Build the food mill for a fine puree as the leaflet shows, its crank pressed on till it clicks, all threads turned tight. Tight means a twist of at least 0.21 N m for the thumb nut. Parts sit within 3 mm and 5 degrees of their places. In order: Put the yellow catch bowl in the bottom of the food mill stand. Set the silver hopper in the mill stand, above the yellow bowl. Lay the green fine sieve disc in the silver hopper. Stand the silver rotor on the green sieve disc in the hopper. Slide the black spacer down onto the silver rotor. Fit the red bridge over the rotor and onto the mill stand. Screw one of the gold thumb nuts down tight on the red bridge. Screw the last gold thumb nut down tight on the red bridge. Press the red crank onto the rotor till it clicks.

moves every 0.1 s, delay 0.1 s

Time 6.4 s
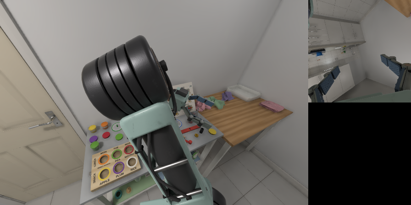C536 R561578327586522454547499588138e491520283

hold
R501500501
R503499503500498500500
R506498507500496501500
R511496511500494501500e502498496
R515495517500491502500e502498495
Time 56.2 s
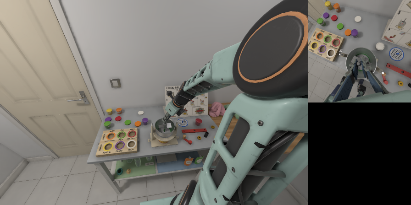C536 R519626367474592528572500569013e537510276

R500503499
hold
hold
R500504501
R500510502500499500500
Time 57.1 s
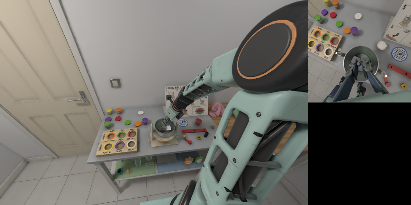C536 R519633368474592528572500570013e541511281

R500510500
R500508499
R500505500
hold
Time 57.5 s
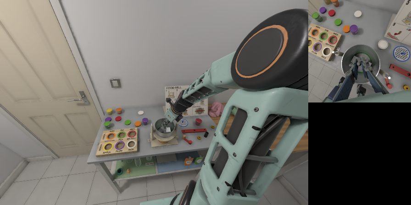C536 R519637368474592528572500570013e543513284

hold
R500500500500500500515
hold
hold
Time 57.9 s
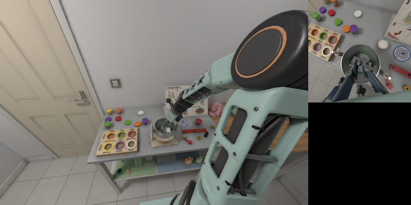C536 R519638368474592528572500570014e543513284

hold
hold
hold
R501492499
R502483498
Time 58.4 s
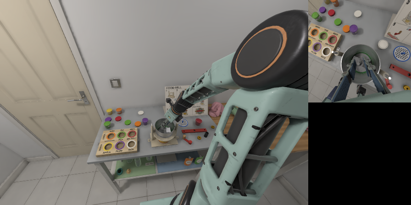C536 R519638368474592528572500570028e543513284

R504469495
R506460494
R506463496500501500500
R507475499499502500503
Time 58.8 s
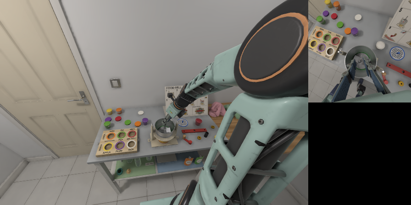C536 R521625366474592528572499569028e537509275

R518488502499506500500
R531498502499511500505
R543503503499516500500
R550506504499518500500
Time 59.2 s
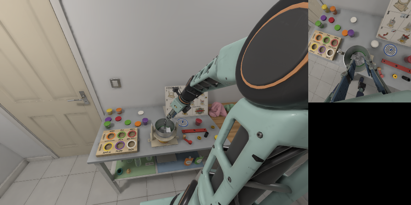C536 R529619366477593530578500562034e534509271

R553510504499520500500
R551514503498520500506
R550519503498520499500e521505511
R549524502499520499503
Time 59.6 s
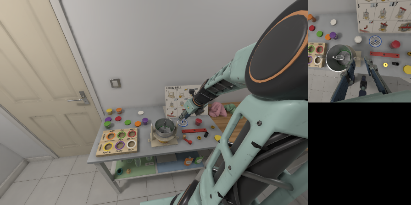C536 R551623367485593533593502537039e540509274

R548526503499520499500
R545527503499520499503
R544527503499519499500
R546527502499520499500
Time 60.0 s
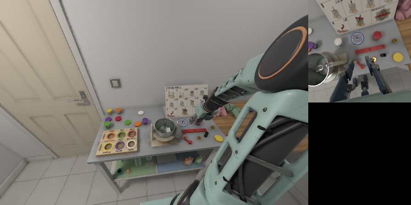C536 R572634368496594534600502508045e550513280

R547527503499520499500
R544527503499519499505
R540527503499518499500
R533524503499515499500
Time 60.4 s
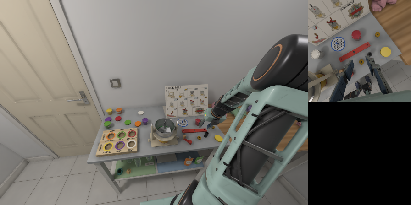C536 R592646369506595532598501478050e558519290

R521521503499509499500
R509517502500503499500
R502509501
hold
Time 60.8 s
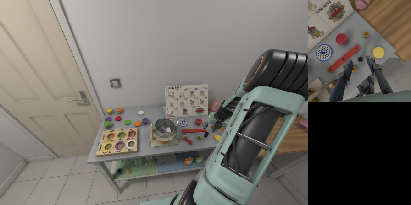C536 R602655370511595529593500464050e563525298

hold
hold
R500508502500500500497
R501517502500500500491
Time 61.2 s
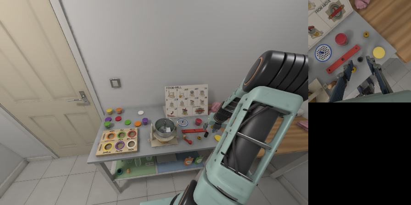C536 R602656370511595530593500464050e563525298

R501526503
R501529503500500500497
R501525503
R501518502
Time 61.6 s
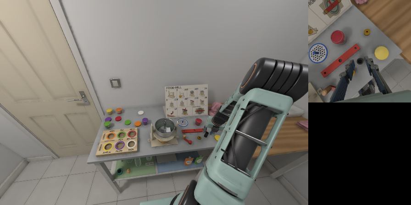C536 R602666371511595530593500465038e567530304

R501510501
hold
hold
R500499500500500500478
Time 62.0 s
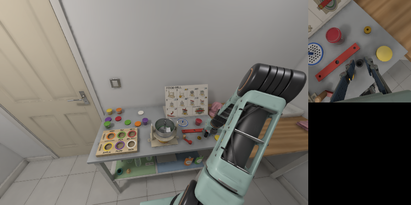C536 R603671372511595530594500465038e569533306

hold
R500500500
hold
hold
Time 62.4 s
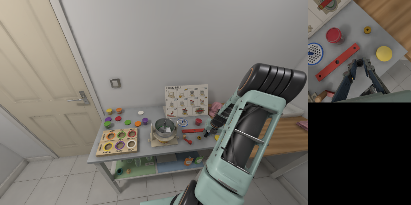C536 R603671372511595530594500465023e569533306

R500500500500500500491
hold
hold
R499492500
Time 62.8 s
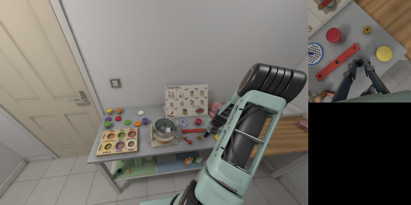C536 R603671372511595530594500465023e569533306

R496482500
R486470499500499500500
R476464498500498500500
R467462498500498500500
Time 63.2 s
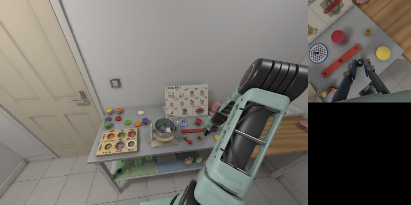C536 R600664372511595530594500465023e565528303

R462463497499497500500
R460465497499497500500
R458464497500497501500
R458464497500496501500
